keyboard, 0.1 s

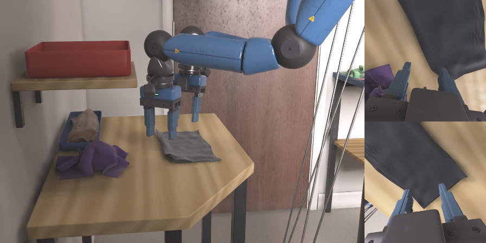R 8 340 1290, -8 99 -12, -90 -2 43, 51. L -55 340 1131, 1 100 4, 91 1 -42, 53. Base. Camera 402, 0 27 96, 100 0 0

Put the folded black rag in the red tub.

R> d8 s3 e3 L> r1 w5 e3 z2
